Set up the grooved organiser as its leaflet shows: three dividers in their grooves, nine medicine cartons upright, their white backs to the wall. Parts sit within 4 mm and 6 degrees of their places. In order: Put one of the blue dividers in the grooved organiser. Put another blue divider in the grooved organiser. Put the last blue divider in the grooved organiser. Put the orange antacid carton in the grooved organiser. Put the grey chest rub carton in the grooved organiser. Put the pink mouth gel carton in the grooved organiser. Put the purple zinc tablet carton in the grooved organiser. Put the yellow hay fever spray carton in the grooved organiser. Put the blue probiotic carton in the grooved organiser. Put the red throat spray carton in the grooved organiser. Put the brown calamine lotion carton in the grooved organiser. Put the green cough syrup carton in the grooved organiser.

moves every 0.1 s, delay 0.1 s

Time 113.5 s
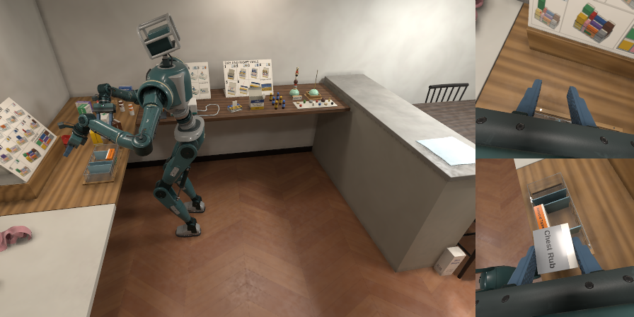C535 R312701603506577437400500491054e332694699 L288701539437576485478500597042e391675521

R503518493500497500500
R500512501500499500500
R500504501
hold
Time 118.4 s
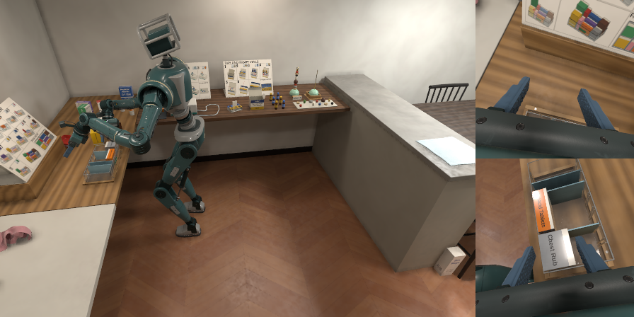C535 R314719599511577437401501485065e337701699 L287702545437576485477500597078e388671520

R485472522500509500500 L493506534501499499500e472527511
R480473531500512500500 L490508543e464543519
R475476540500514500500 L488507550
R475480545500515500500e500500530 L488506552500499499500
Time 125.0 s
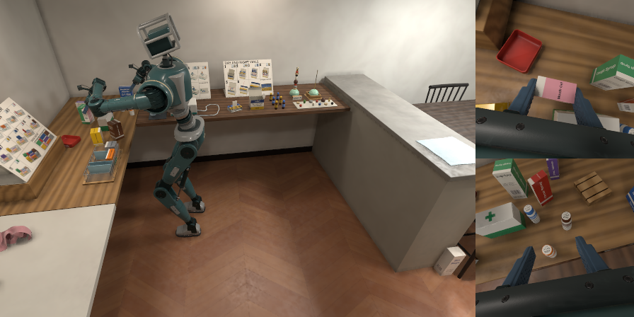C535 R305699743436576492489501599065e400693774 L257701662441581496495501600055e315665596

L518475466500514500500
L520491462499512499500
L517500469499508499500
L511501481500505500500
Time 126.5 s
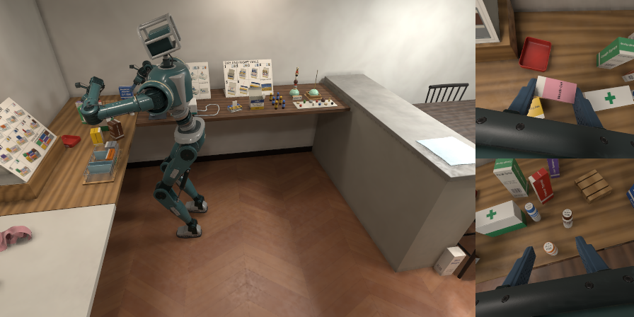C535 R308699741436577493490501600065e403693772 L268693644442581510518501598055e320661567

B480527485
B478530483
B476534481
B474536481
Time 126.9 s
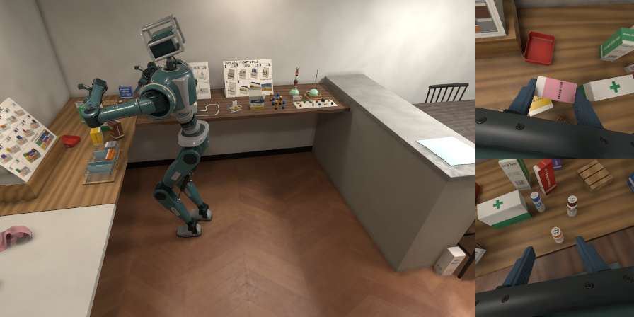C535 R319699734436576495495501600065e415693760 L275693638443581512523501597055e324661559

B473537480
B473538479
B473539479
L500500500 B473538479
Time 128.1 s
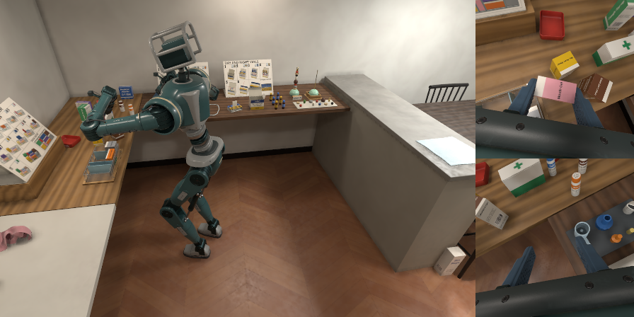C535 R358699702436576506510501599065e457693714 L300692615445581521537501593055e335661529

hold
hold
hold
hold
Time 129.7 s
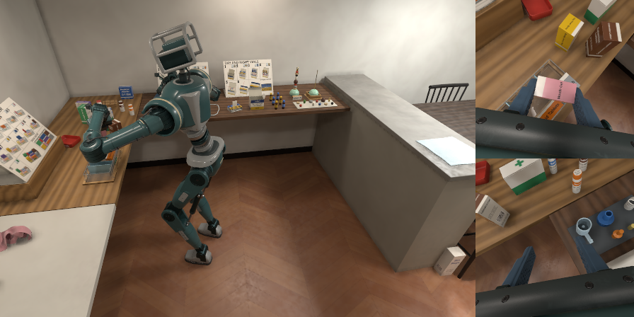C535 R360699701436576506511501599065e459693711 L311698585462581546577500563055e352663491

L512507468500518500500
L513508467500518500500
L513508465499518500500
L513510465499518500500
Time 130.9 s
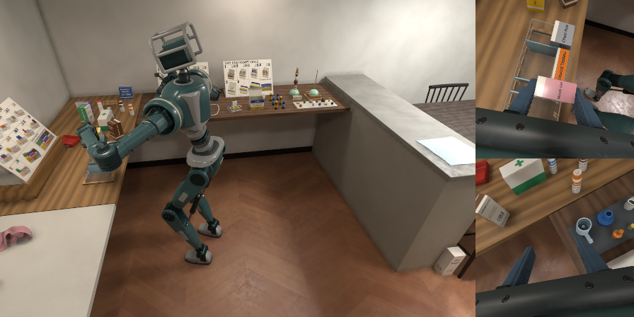C535 R360699701436577506511501599065e459693711 L321708560489581558598500519055e375658470

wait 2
L497501502501501500500
L495502503501502500500
L496505502
L499509501
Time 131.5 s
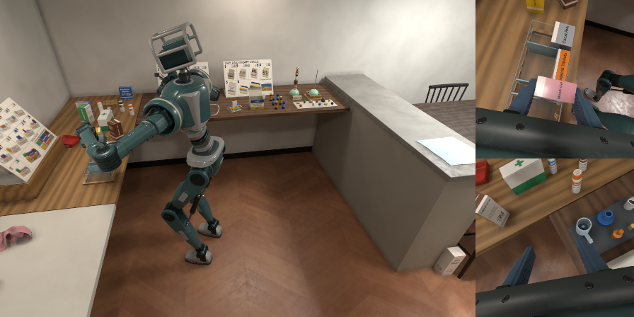C535 R360699701436577506511501599065e459693711 L320708561490580559598500518055e374659471

L500513500
L500515500
L499513500
L500510500
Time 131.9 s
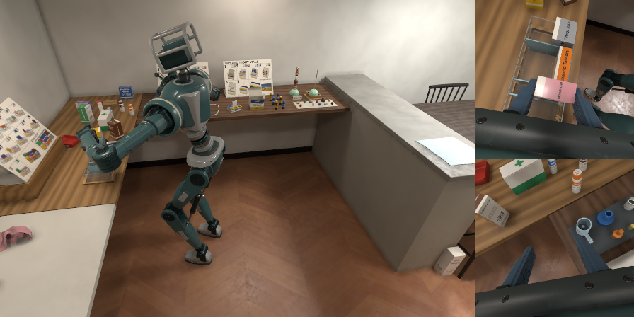C535 R360699701436577506511501599065e459693711 L320713561490580559598500517055e373660471

L500507500
L500505500
L500503500
hold
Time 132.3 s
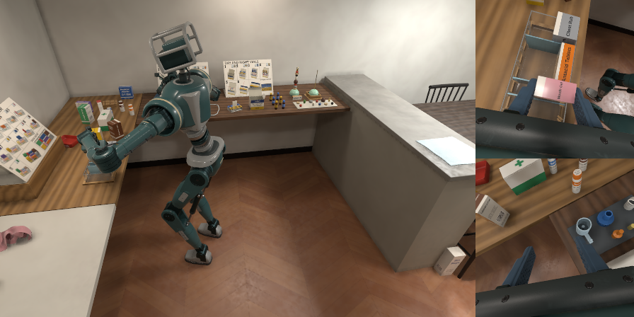C535 R360699701436577506511501599065e459693711 L320717561490580559598500517055e373661472

hold
L501506500
L501513500501500500500
L502520500
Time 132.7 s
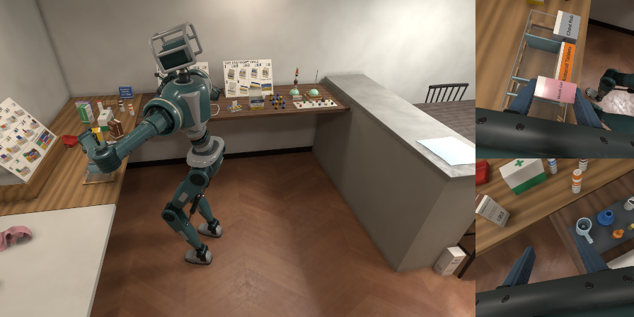C535 R360699701436577506511501599065e459693711 L320718561490580559598500517055e373662472

L502522500
L502520500e497501502
L501515500e497501502
L500509500
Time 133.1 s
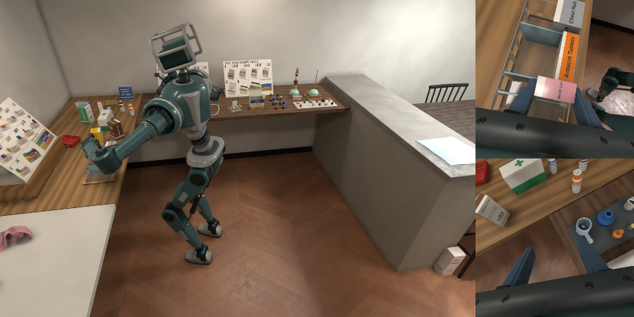C535 R360699701436577506511501599065e459693711 L321726561490580559598499517055e373663472

L500507500
hold
hold
hold
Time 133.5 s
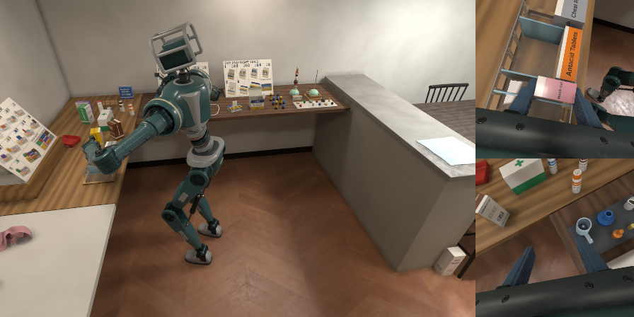C535 R360699701436576506511501599065e459693711 L320729561490580559598500517055e372664473

L500501499500500500511
hold
L500501500
hold
L501499501
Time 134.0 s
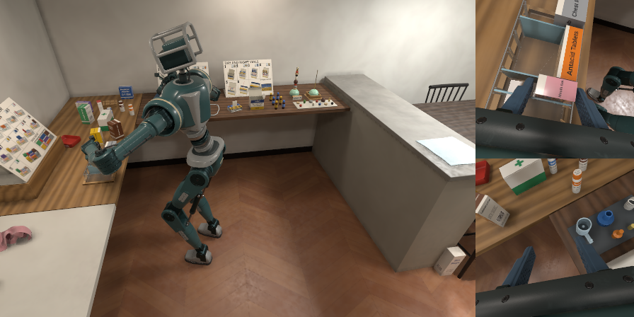C535 R360699701436577506511501599065e459693711 L320729561490580559598500517066e372664473

L501495500
L500488500
L500479500
L499472499500497500500
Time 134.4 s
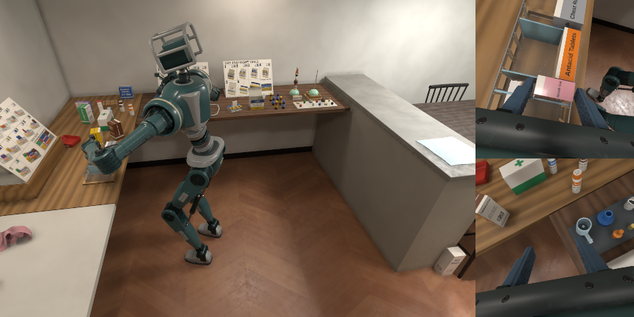C535 R360699701436577506511501599065e459693711 L321727561490580559598499517066e372663472

L499468497500492500500
L498467496500486500500
L497471494501482500500
L497474492501481500500
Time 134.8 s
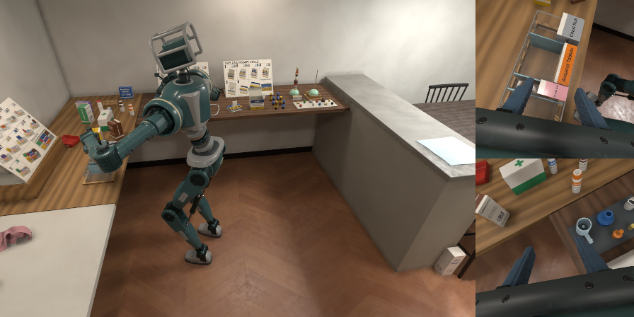C535 R360699701436577506511501599065e459693711 L320714560483580558596500528066e376659470

L497477490501481500500
L497479488501480501500
L497482484501480501500
L497487480500481500500
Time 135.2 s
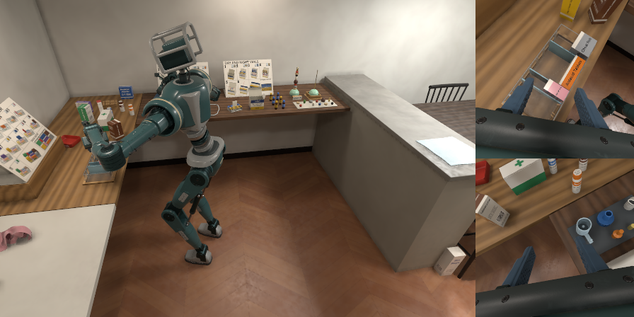C535 R360699701436577506511501599065e459693711 L319704556467579552584500554066e381655467

L497491478500481500500
L497495476501480501500
L497498474501480501500
L497500472501481501500
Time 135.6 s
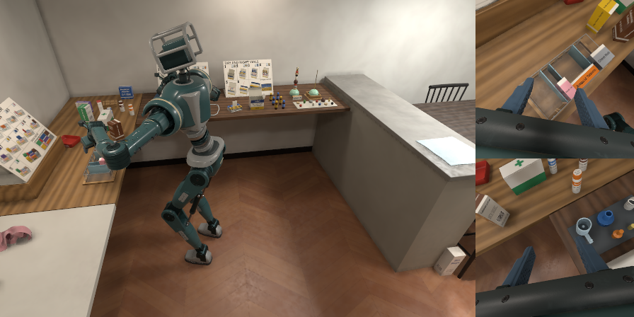C535 R360699701436577506511501599065e459693711 L317700547453578541565500576066e388652464

L497500472500482501500
L498500475500485500500
L498500482500489500500
L499501489500494500500
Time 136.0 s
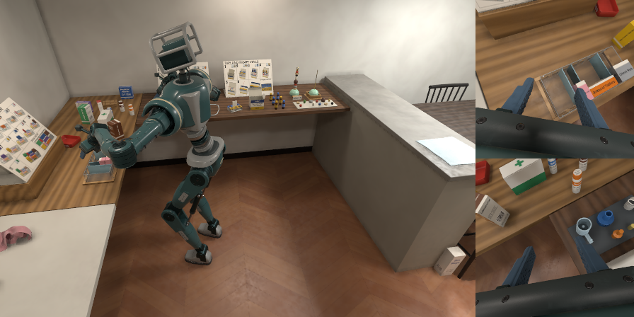C535 R360699701436577506511501599065e459693711 L316700535443578528544500590066e395648462

L500500495
hold
hold
hold
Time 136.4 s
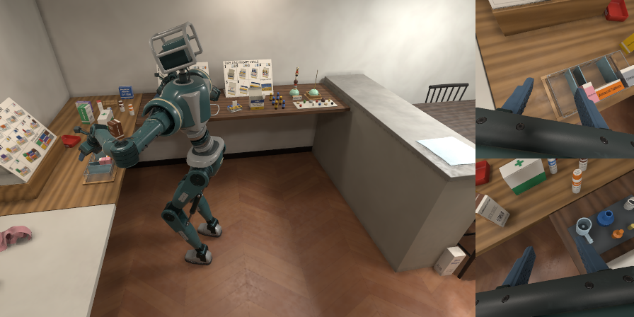C535 R360699701436577506511501599065e459693711 L316700532442578525539500592066e396648462

hold
B501500500
B506498503
B517495508
B529491514
B541489519
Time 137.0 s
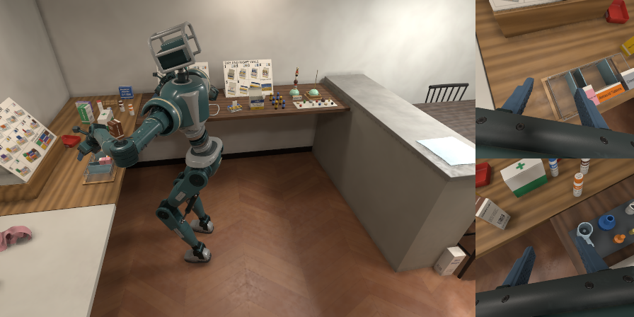C535 R354698702436576505509501600065e455693713 L313699533441577524538500593066e395648463

B550486523
L499501500 B557484527
B561483529
B564483530
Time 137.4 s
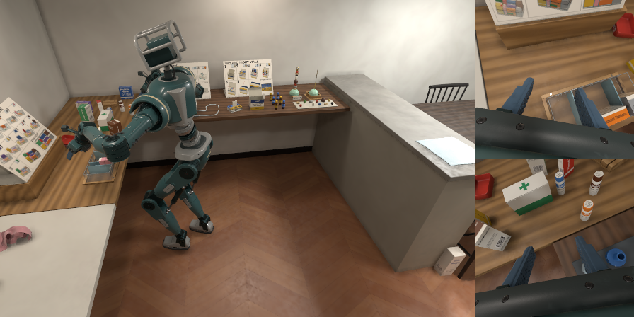C535 R327699707436576500502501600065e429693724 L298700535440578520531500595066e385648471

B564483530
B562484529
B557485527
B548487523
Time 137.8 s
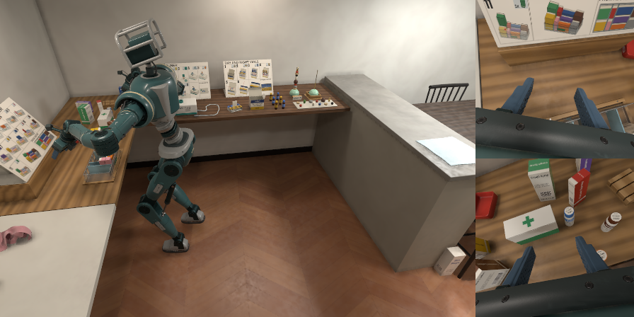C535 R293699710436577495494501600065e393693736 L279700537439578514523500597066e372648480

B539489519
B528492513
B517495508
hold
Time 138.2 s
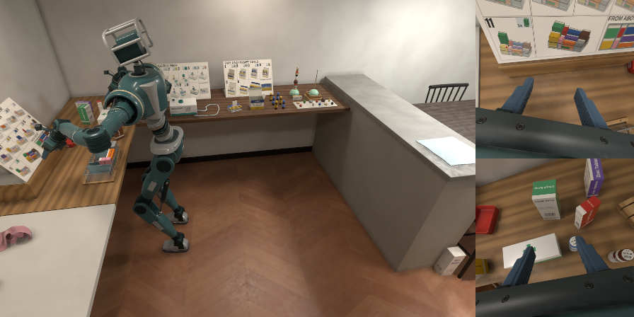C535 R273699710436577492489501599065e369693742 L268700536438578511518500598066e362648485

hold
hold
hold
hold
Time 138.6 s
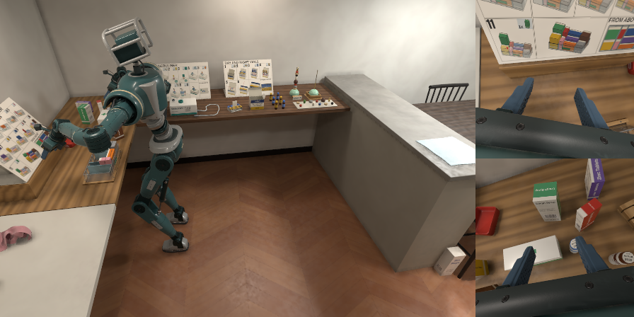C535 R273699710436576492488501599065e367693743 L268700536438578511518500598066e362648485

hold
hold
R495501503500500500495
R488503507500501500500
R477506513500502500500
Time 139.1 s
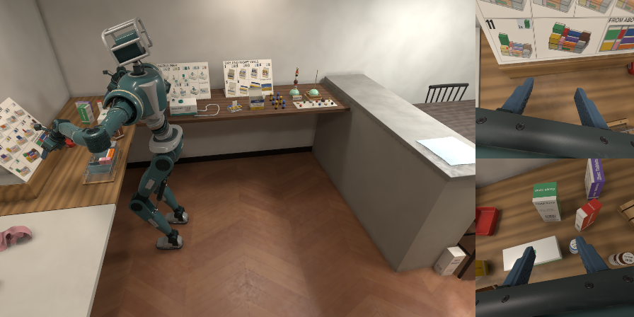C535 R272699710436576491488501599062e367693743 L268700536438578511518500598066e362648486

R468508519500502500500
R461510523500503500500
R458511525500503500500
R457511525500504500500e469502495
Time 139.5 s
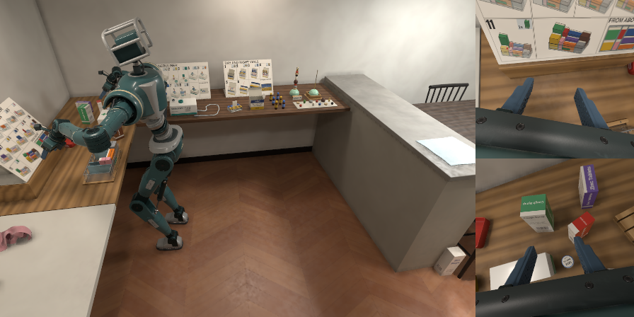C535 R259702718436577493492502600060e359691744 L268700536438578511518500598066e361648486

R457510525500504500500e466504491
R457511525500504500500e465505488
R457511526500504500500
R456512525500504500500
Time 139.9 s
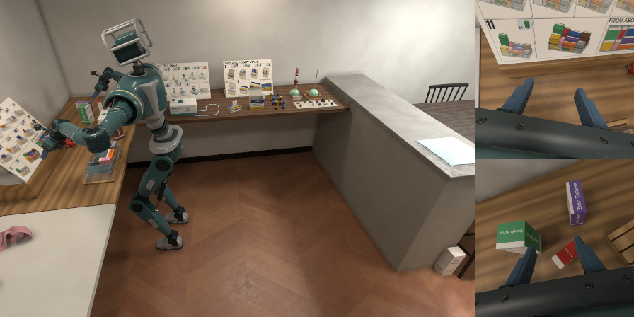C535 R242707728437577497497502600060e345692741 L268700536438578511518500598066e361648486

R457511524500504500500
R459511523500503500500
R463509521500503500500
R473507515
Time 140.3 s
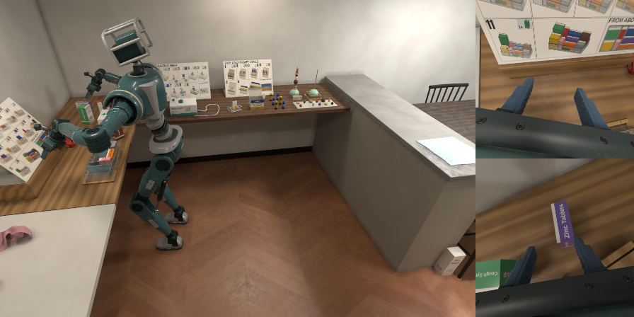C535 R224711739437578500502502600060e330691735 L268700536438578511518500598066e361648486

R483504509
R492502504
hold
hold
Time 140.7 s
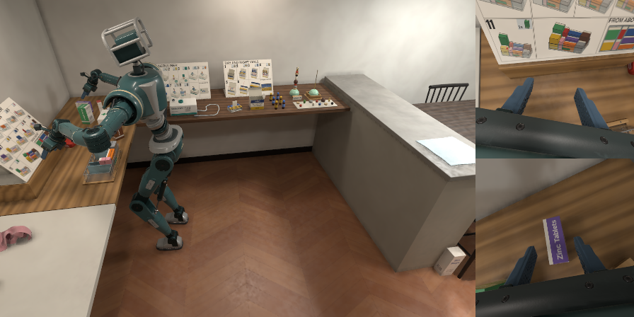C535 R215713743437578501504502600060e322689731 L268700536438578511518500598066e361648486

R500500500
hold
hold
R500500501
R500501501
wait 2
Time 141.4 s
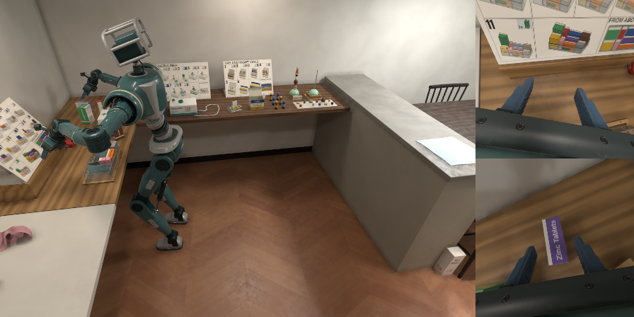C535 R215714744437578501504502600060e322689731 L268700536438578511518500598066e361648486

hold
R497504499
R494509499
R489515498501501500500
R487520498
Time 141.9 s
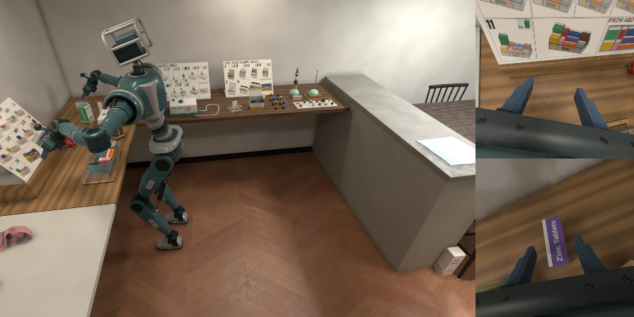C535 R214715744437578501504502600060e321689731 L268700536438578511518500598066e362648486

R488520498
R491517499
R494511500500500500500
R497507500
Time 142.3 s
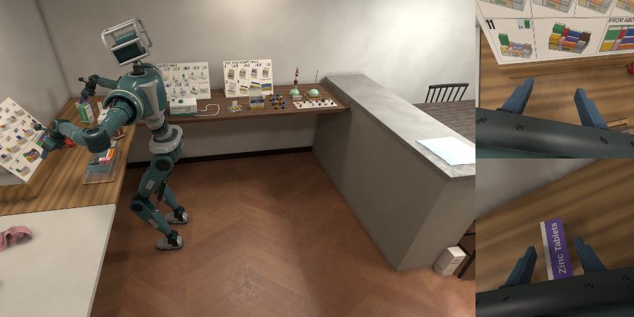C535 R209724743437578502505501600060e317689726 L268700536438578511518500598066e361648486

hold
R500501501
hold
hold
R500500500500500500460
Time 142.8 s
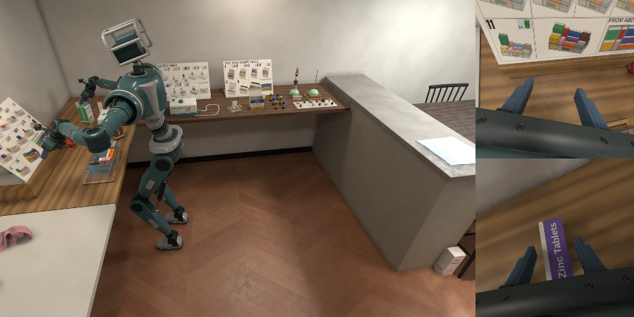C535 R209725743437578502505501600060e316689726 L268700536438578511518500598066e361648486

R500500500500500500460
R500500500500500500460
R500500500500500500460
R500500500500500500461
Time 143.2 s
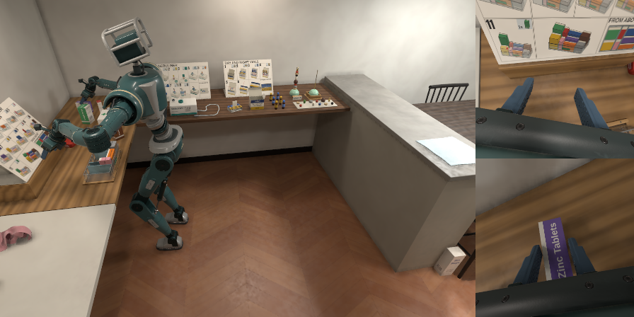C535 R209725743437578502505501600039e316689726 L268700536438578511518500598066e361648486

hold
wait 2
R500496500
R500491500
R500482500500501500500
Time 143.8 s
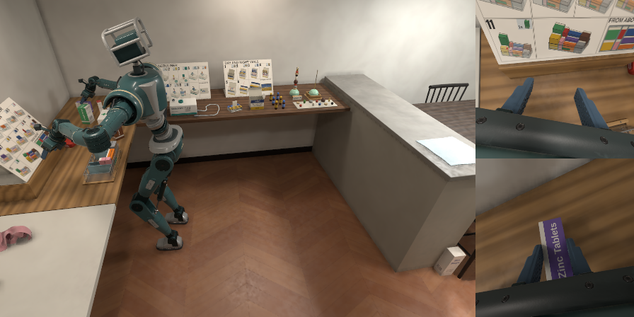C535 R209725743437578502505501600037e316689726 L268700536438578511518500598066e361648486

R500473499500502500500e497495501
R501462496500506500500
R502455491500510500500
R503451484500512500500
